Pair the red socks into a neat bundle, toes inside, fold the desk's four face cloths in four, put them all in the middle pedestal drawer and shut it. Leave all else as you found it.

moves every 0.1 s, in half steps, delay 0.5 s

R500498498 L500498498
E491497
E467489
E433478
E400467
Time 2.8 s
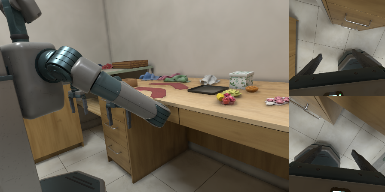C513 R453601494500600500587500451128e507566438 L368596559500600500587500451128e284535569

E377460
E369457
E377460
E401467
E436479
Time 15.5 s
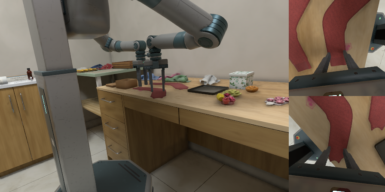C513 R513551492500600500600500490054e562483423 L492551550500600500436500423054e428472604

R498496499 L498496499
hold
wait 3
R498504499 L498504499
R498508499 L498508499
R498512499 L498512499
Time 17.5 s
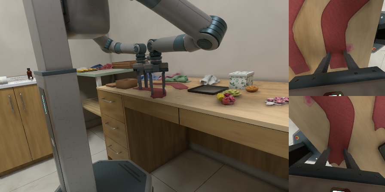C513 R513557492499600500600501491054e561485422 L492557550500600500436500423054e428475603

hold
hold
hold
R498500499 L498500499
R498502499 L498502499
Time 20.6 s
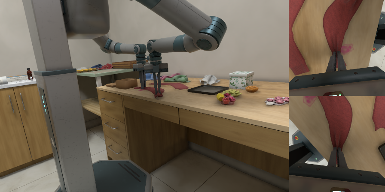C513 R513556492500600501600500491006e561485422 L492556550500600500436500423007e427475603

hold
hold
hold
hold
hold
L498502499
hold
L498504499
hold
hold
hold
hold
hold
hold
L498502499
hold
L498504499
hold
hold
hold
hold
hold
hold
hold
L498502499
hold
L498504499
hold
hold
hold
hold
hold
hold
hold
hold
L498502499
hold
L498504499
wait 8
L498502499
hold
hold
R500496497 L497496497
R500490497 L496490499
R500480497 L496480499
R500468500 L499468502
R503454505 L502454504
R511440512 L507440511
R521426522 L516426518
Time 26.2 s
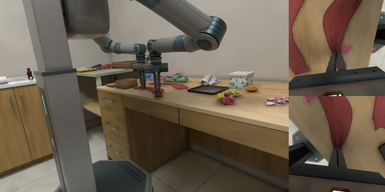C513 R513556492500600501600500491003e561485422 L492556550500600500436500423007e427475603

R527418530 L521418528
R534424538 L527424533
R537440540 L528440536
R541464541 L529464537
R541482541 L529482537
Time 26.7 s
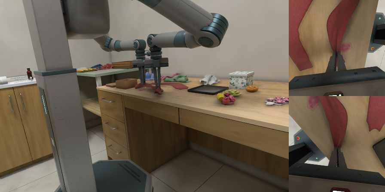C513 R515546494500600501600500491003e563481424 L493546551501600500436500423007e428470605

R543494543500498500500 L531494538502498501500
R543498546501496498500 L532498539502496501500
R546498548501494498500 L534498544500494500500
R548500552501494498500 L536498545500494500500
R551500555500492500500 L537500549501492498500
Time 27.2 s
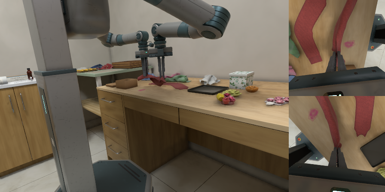C513 R523535502500600500600500491003e567474430 L499535559500600499436500423007e430462608

R552502556500492500500e504480537 L539502550501492498500
R555502559501490498500e504478539 L541504551501490498500
R557502560501490498500 L542504553500488500500
R560504562501488498500 L545504555500488500500
R563504565501488498500 L547504557501488498500e530492491
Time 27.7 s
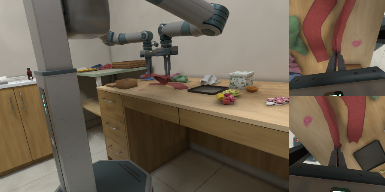C513 R533535513500600500600500495003e568471436 L507535568500600499439499421007e432461608

R565506569501486498500 L549506561503486500500e534490490
R565506566500486497500 L547506559503486500500
R546504548 L534504541
L516502521
R506498505501498498500
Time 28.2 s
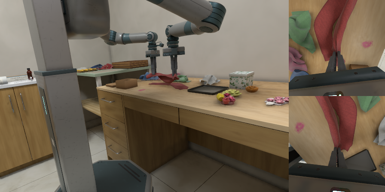C513 R546536526499600500600501502003e569467444 L516536579499600499445499416007e436459607

L500496500
hold
hold
hold
hold
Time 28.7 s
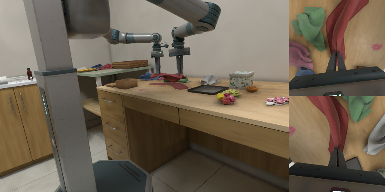C513 R555538535500600499600500508003e568465451 L523538588499600500450500413007e441458606

hold
hold
hold
hold
hold
hold
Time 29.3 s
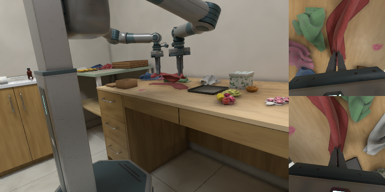C513 R555537535500600500600500509003e568465451 L523538588500600500450500413007e441458606

hold
R502498501 L502498501
R519492518 L519492518
R538486539 L538484536
R547484549 L549482548
R544488547 L546486548
R535492536 L536490538
R524494525 L524494525
R513504513 L514502511
R503514503 L503514503
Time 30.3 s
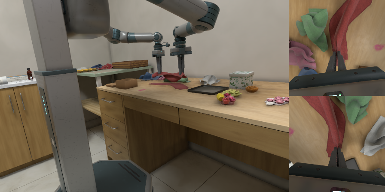C513 R560536540500600499600500509003e567463456 L528536592499600500450500413007e445457605

R500526497 L498526499
R495532493 L494532495
R490528490 L490528490
R486522486 L486522486
R481516479 L480516481
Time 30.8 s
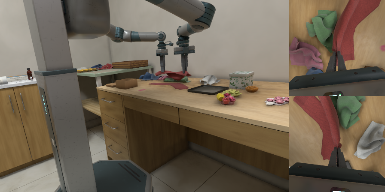C513 R565536546500600500600500509003e565462461 L533536598499600500450500413007e449456602

R475514474 L476512475
R472512472 L472512472e485508506
R470514470e502510481 L470514470
R470518470 L470518470
R471520469 L470520470
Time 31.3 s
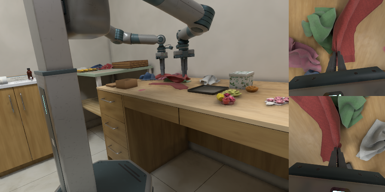C513 R563542544500600500600500509003e565465459 L532542596500600500450500413007e448459602

R473524473 L473522473
R478524477 L478524477
R484524484 L483524483
R489524488 L489524488
R492522494 L494522495
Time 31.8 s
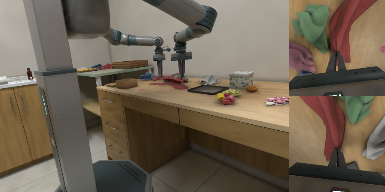C513 R557546538501600500600499509003e565468454 L526546590500600500450500413007e443461603

R495520496 L495522496
R497520497 L497520497
R500518497 L497518497
R500512497 L500512497
R500506497 L500506497
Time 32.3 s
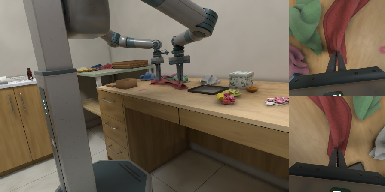C513 R554551535500600500600500509003e564471451 L523551587500600500450500413007e441465603

hold
hold
R498498499
hold
R498500499 L498500499
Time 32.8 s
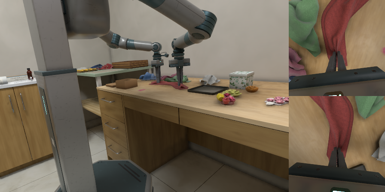C513 R554555534500600500600500509003e563473451 L522555587499600500450500413007e441467602

R498502499 L498502499
R498504499500500500510 L496504499500500500504
R498502499500500500508
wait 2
R498500499500500500497
hold
R498500499500500500504
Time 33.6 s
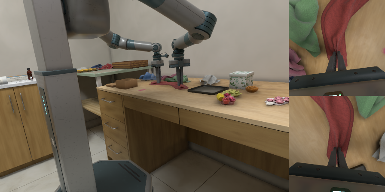C513 R554555534500600500600500509013e563473451 L522555587500600500450500413011e441467602

hold
R498498499500500500515 L498498499500500500511
hold
hold
hold
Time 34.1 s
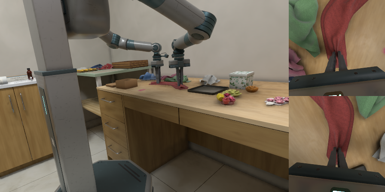C513 R554556534500600500600500509007e563473451 L522556587500600500450500413011e441467602

R498498499500500500511 L500498497500500500511
hold
hold
hold
hold
hold
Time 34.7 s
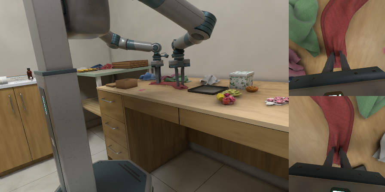C513 R554556534500600499600500509033e563473451 L522556587500600500450500413032e441467602

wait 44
R498498499500500500510 L500498500500500500511
hold
hold
L498498499
hold
hold
hold
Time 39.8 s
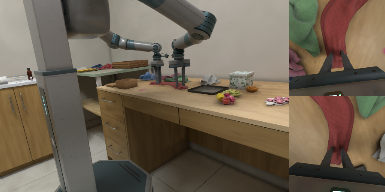C513 R554556534500600499600500509043e563473451 L522556587499600500450500413043e441467602

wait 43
R498500499500500500511 L498500499500500500511
hold
hold
L498498499
hold
hold
hold
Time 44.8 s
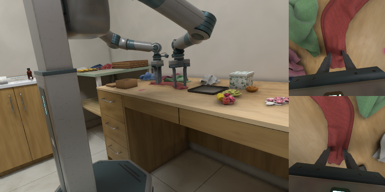C513 R554556534500600499600500509054e563473451 L522556587499600500450499413054e441467602

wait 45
R500478497 L498480499
R501460498 L500462497
R501448498 L501450498
R500450497 L500450497
R500456497 L497454500500498500500
R501462496500502500500 L497458500
R501464493500504500500 L494460501500498500500
R500466490500508500500 L492460501500498500500
R502468488500510500500 L489462501500496500500
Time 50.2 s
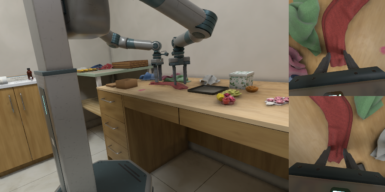C513 R554550534500600499600500509054e565471451 L522550587499600500450500413054e441464603

R501468486500514500500e510484490 L487462503500494500500e493478512
R503470484500516500500 L483464504500492500500
R502470481500518500500 L482464506500492500500
R502472478500522500500 L479466506500492500500
R503474477500524500500 L478468508500490500500
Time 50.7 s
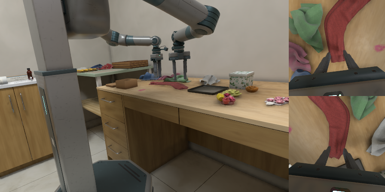C513 R554542533500600499600500506054e567468449 L521542587500600500452500412054e439461606

R506476474500528500500 L474470510500490500500
R506476471500530500500 L471470510500488500500
R504478470500532500500 L471470510500488500500
R505480468500534500500 L469472513500486500500
R505482465500536500500 L466476513500484500500
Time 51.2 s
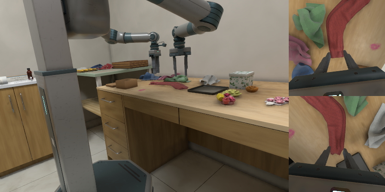C513 R555536530500600500600500493054e569465446 L518534588500600500456500410054e435457609

R506484464500538500500 L463478514500484500500
R507486459500540500500 L461480512500484500500
R507488459501542498500 L459482515500482500500
R509492458501544498500 L459484515500482500500
R507494459500544500500 L459488515500482500500
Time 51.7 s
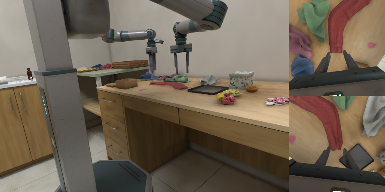C513 R556532524500600500595500470054e570465440 L512529591500600500465500406054e429454612

R506496471500532500500 L470492509500488500500
R501498483 L482496506
hold
L497498500
hold
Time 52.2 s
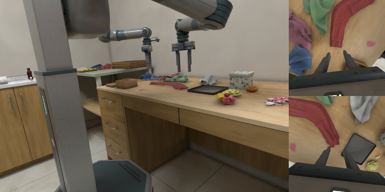C513 R558530516501600500582500443054e571466431 L504525595501600500477500403054e420453615

hold
hold
R495502503502516501500
R492508506505532504500
R488514511506542505500e493518499
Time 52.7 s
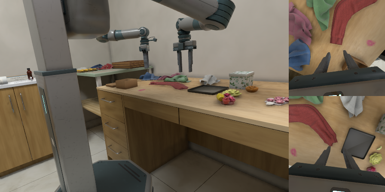C513 R558530513501600500576500434054e571467429 L501525596500600500481500402054e418453615

R490516512507544504500
R488518511507542504500
R490518510506540502500
R490520510506538502500
R490520510506536502500
R491522511506534502500
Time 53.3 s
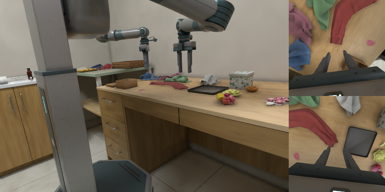C513 R557531515499600503563503423054e570469429 L501525596500600500481500402054e418453615

R492522509506532502500
R492522506505528504500
R494522508505526504500
R492522506503522503500
R493524505504520501500
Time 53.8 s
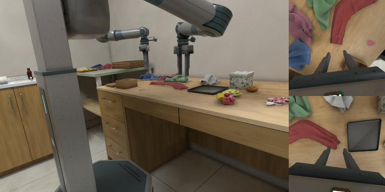C513 R555536517499600507538507408054e567475428 L501525596500600500481500402054e418453615

R495524506503516500500
R496526505503514500500
R496524505502510501500
R497526503
R496526502
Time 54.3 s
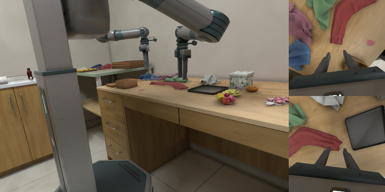C513 R554541519498599510519511402054e564479427 L501525596500600500481500402054e418453615

R496526502
R497528503
R499530502501502498500
R499532502
R500530500
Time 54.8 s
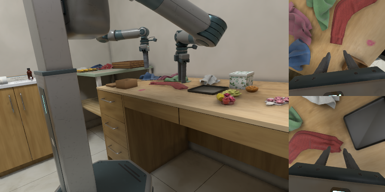C513 R554546520498599512511512401054e562483428 L501525596500600500481500402054e418453615

R500522500
Re499498504
R498502499
hold
hold
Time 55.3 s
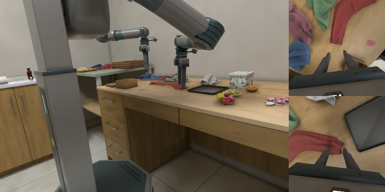C513 R553553521499599512511512401054e560486428 L501525596500600500481500402054e418453615

hold
hold
R498502499
R500504500
R498506499
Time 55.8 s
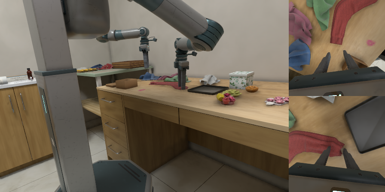C513 R553555521499599512510512401054e560485428 L501525596500600500481500402054e418453615

R500506500
R498506499
R499506502500500500494
R497504503
R498504506502500501488
R498502509
R498500509503500500492
